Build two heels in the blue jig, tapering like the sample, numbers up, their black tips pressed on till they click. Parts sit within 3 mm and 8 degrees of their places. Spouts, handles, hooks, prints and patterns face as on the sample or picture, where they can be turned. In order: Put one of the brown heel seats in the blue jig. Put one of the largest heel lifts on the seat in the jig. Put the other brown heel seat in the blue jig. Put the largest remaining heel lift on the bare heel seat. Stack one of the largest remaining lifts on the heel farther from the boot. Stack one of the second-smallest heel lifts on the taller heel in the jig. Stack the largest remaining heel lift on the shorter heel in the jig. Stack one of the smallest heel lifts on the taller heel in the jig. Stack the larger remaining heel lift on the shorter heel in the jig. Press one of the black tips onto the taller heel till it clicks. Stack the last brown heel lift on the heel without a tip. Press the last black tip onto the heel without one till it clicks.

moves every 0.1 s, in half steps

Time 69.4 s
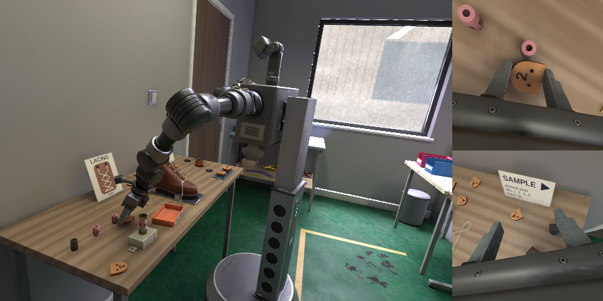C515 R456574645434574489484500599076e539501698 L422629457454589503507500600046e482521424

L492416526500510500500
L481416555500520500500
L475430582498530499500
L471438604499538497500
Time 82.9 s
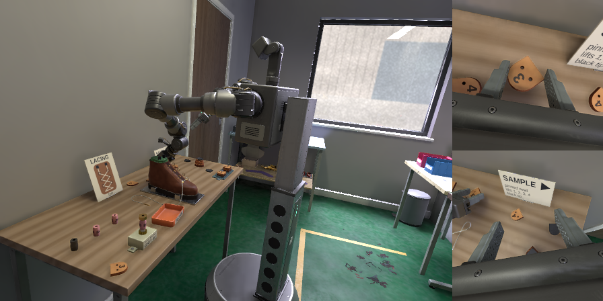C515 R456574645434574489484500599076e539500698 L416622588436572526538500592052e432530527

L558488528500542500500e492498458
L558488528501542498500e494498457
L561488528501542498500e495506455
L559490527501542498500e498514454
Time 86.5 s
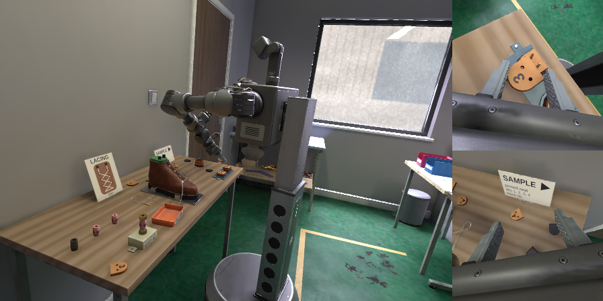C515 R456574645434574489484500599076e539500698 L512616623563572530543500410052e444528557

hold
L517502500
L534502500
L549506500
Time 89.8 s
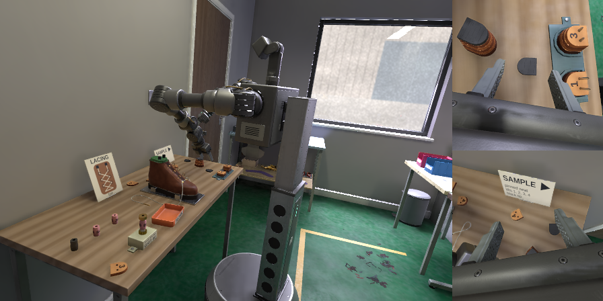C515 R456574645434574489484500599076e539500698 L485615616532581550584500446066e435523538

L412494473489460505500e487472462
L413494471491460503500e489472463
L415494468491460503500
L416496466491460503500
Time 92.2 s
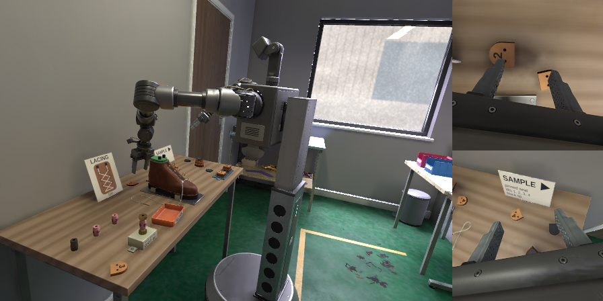C515 R456574645434574489484500599076e539500698 L403622553482598511549499587066e431519496

L463528448496472495500
L475520463498480496500
L487508484
hold
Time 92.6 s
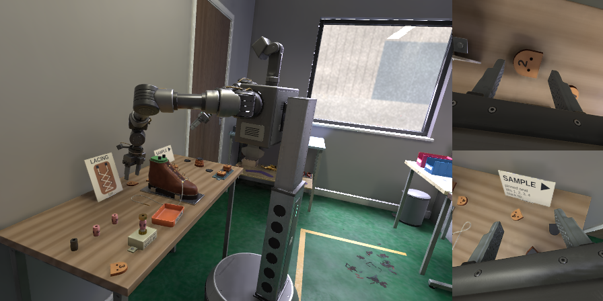C515 R456574645434574489484500599076e539500698 L397626544484598507536500593066e431522495

hold
L499514502
L496530502
L495540504
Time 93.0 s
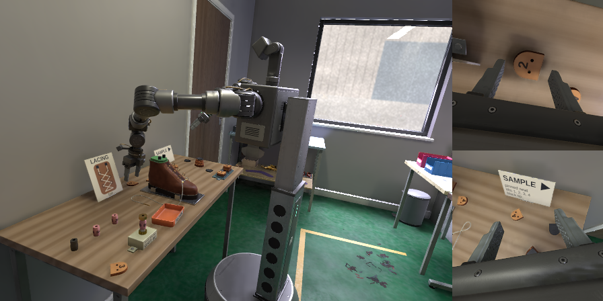C515 R456574645434574489484500599076e539500698 L397629545484598507537500593066e431524496

L495536504
L499528502
L500518500
hold
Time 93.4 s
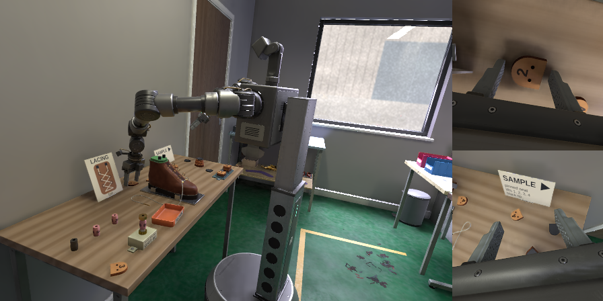C515 R456574645434574489484500599076e539500698 L396635545484598506537500593066e431528498

L500502500
hold
L500500500500500500478
hold
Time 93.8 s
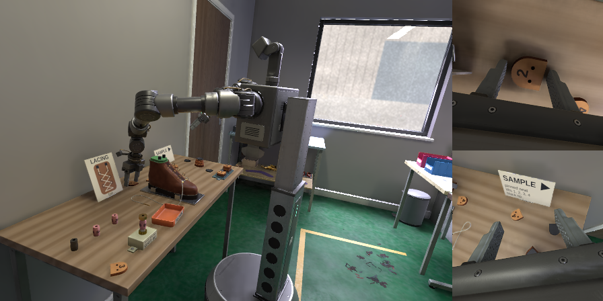C515 R456574645434574489484500599076e539500698 L396635545484598507537500593053e431529498

L500500500
hold
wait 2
L503482502500500500490
L509462508500504500490e497466501
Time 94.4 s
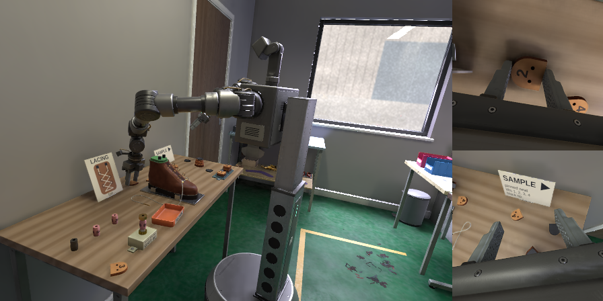C515 R456574645434574489484500599076e539500698 L396633545484598507537500593047e431528498

L526442530500514500490e497454505
L546436549500524500500
L562436565500530500500
L571438573498534499500
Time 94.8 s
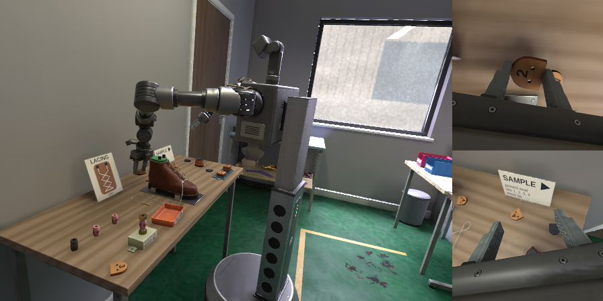C515 R456574645434574489484500599076e539500698 L405621555485598509551500586046e430519499

L576446577498538499500
L580454578498540499500
L584468575500540500500e500476553
L588480573500542500500e501482562
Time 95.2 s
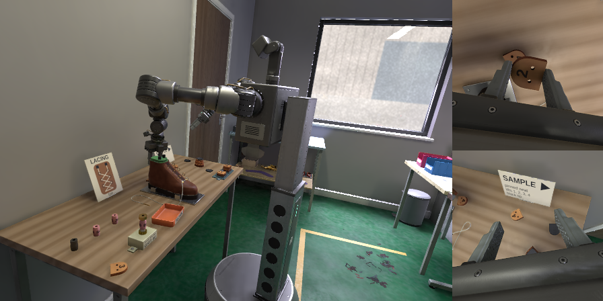C515 R456574645434574489484500599076e539500698 L421613570487598512572501569046e430513508

L590490567501542498500e503486558
L591494566501542498500e505492562
L593498559501540498500e507498563
L598496556500542500500e507500563
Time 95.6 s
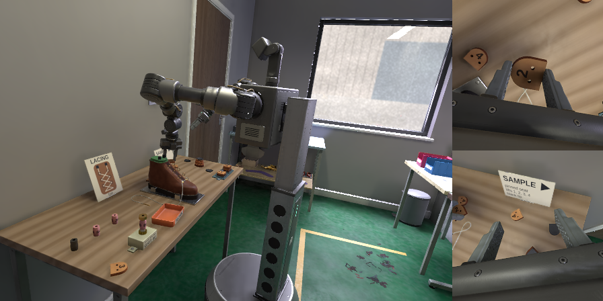C515 R456574645434574489484500599076e539500698 L439612583492598515589500546046e431511520

L601500548500542500500e510502566
L601504544500540500500
L605506539500540500500
L605506534501540498500
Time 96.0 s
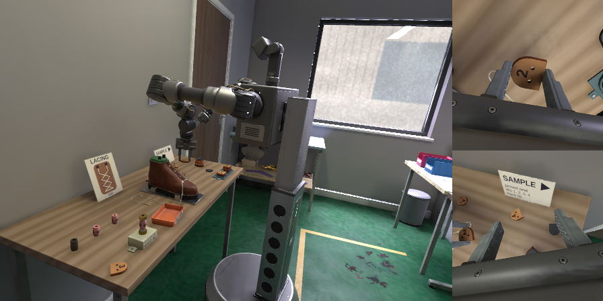C515 R456574645434574489484500599076e539500698 L459612591496598517598501519046e433512533

L609508529499542497500
L609510525498542499500
L614512521500542500500
L614514518500540500500
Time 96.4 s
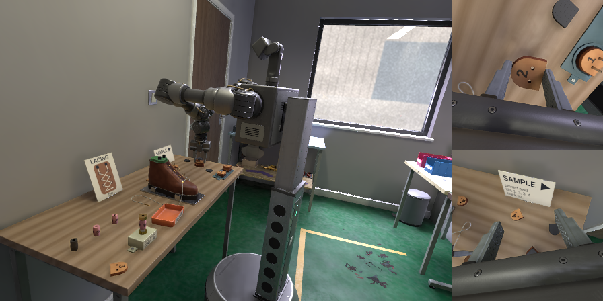C515 R456574645434574489484500599076e539500698 L478614595501599517600500495046e438515548

L613514515501540498500
L604514511501536498500e544514577
L582510508500528500500e540510565
L555506504500520500500
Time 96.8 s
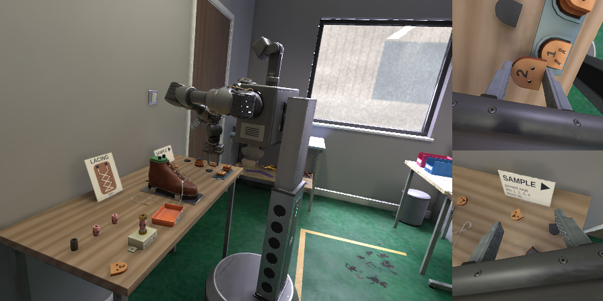C515 R456574645434574489484500599076e539500698 L500617598505599516595500469046e447518563

L528504502
hold
L500500500
hold
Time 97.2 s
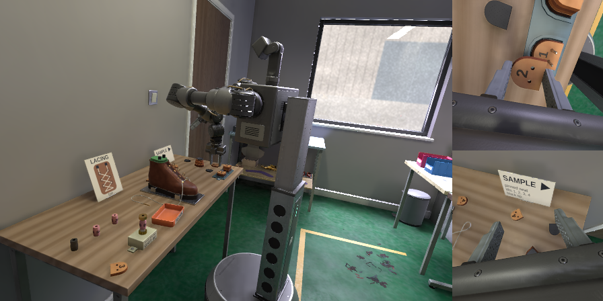C515 R456574645434574489484500599076e539500698 L502618598506598517594500466046e448520565

hold
hold
L515500503
L530500509
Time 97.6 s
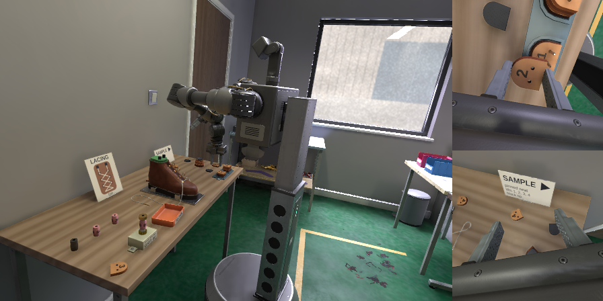C515 R456574645434574489484500599076e539500698 L503618599506598517594500467046e449520566

L545502512
L546504515
L536510511
L521514505
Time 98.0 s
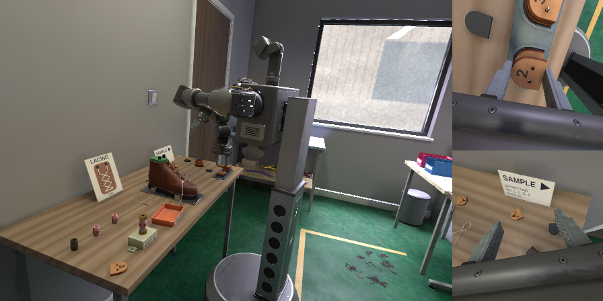C515 R457574645434574489484500599076e539500698 L511619601506598516594500466046e455521573

L509516501
L500516500
L500514500
L500514500500500500508
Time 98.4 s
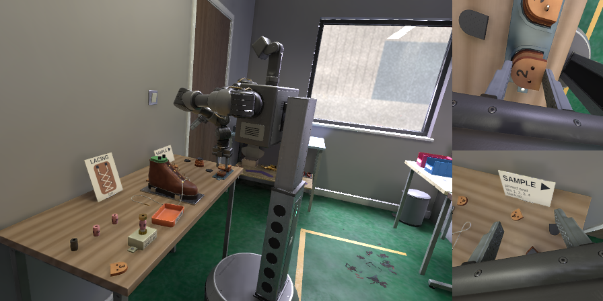C515 R456574645434574489484500599076e539500698 L512622601506598516594500467046e456525574

L502520501
L500528500
L498528499
L499522497
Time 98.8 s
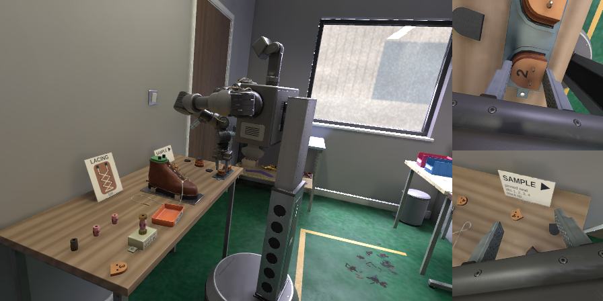C515 R456574645434574489484500599076e539500698 L512626601506598516594500466047e456529574

L500512500
L500506500
hold
hold
R495514494501498498486 L501500498500500500514
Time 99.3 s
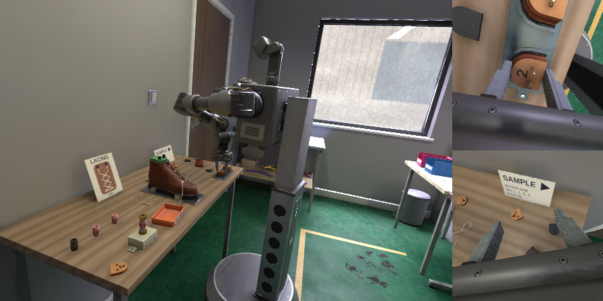C515 R456574645434574489484500599076e539500698 L512628601506598516594500467047e456530573

R487530486502496494500 L500496500
R477556474502492487500 L496482499
R468572468503488482500 L486462500500498500500
R464588460504486481500 L461446497500496500500
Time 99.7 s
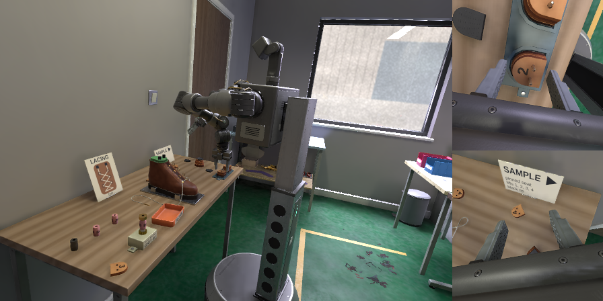C515 R453581641439578487480500598062e532505693 L512626601506598516594500467061e455527573

R462590459506486480500 L432440492500494500500e454434454
R464594460506486480500 L410442486503490499500e441436427
R463594462506486480500 L397450480503488499503e438444411
R465594463505486482500 L392454474503486499500e437452395
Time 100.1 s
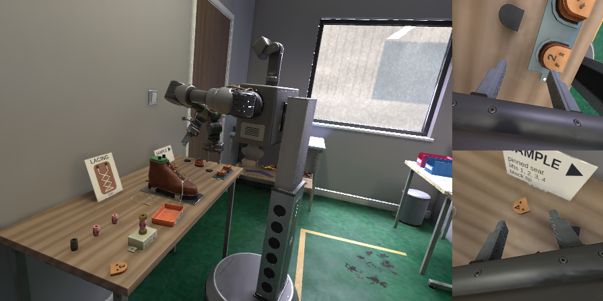C515 R446600634452586485470500596062e519515682 L498615599505598518596500472061e445515560

R466594462507486483500 L391456468504486498500e442454387
R470588467507486483500 L394456463504484498500e452460386
R473582469506488485500 L396458457503484499500
R477564477505492489500 L399458449503482499500
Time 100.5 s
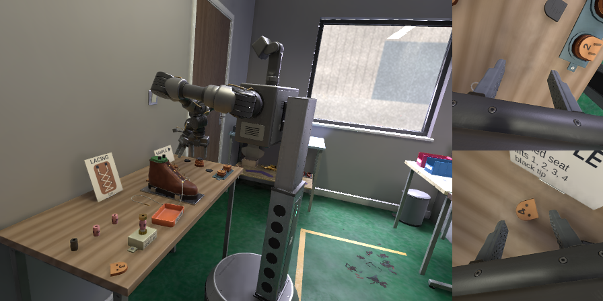C515 R439618627464592485461500592062e508525666 L477606593504598520598500481064e435507538

R486542485505494493500 L401456443504480501500
R493518493 L406458439504478501500
L408460436504478501500
R502500501 L410460430504476501500e499478375
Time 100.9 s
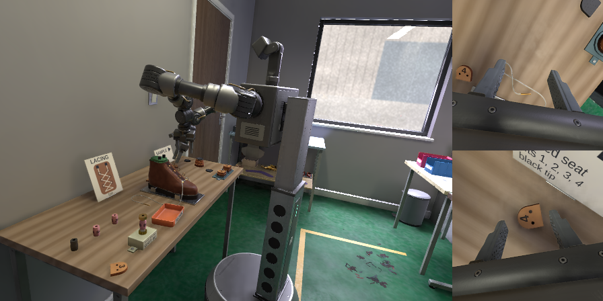C515 R437625624469594486458500591062e506529660 L455597580501597524600500497064e431502513

L415462426504476501500e507480378
L418460421506474502500e516480379
L423462415506474502500e523488379
L426464410506472502500e530494377
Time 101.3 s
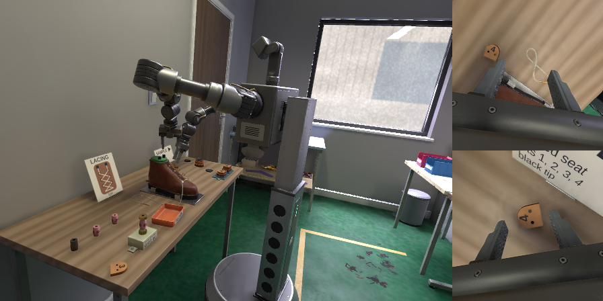C515 R437626624469594486458500591062e506529660 L440590567497596527599500512064e434499489

R500498500 L431468406506470502500e535502383
L432476402506468502500e541508385
L437484398506468502500
L442492394506468502500
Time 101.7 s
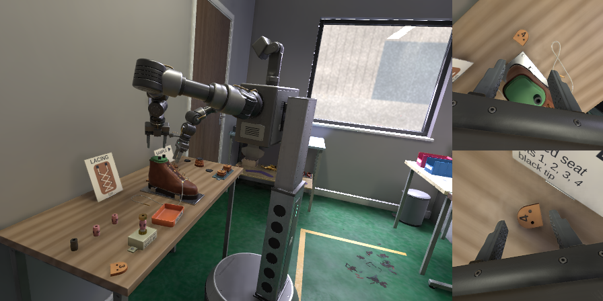C515 R437625624469594486458500591062e506529660 L427584548490595531595500532064e442501466

L449498391505468503500
L454502388507466505500
L459506387507464505500
L465512386507464505500
